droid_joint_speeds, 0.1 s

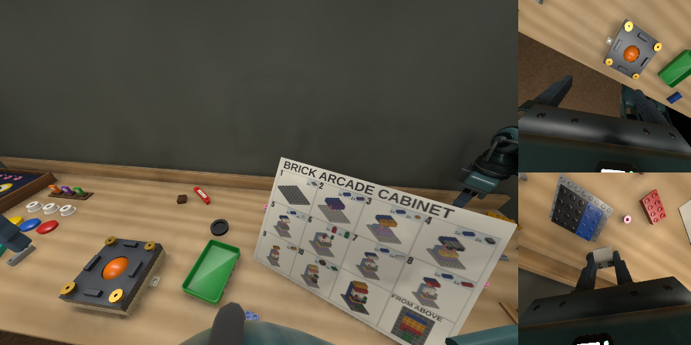R joints 98 83 -101 68 -88 88 -41, 390 -633 970, 0 0 -100, -44 90 0, 30. L joints 144 88 -120 119 104 -109 33, 321 399 1102, 1 -1 -100, 0 -100 1, 110. Torso joints 410. Base. Camera 116 -12 1353, 80 -11 -59, -14 -99 0

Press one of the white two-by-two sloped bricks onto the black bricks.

[-0.07, 0.07, 0.09, -0.41, 0.00, 0.02, -1.90, 0.82, 0.00, 0.01, 0.00, 0.01, 0.00, -0.01, 0.00, 0.00, 0.000, 0.000, 0.000, 0.00]
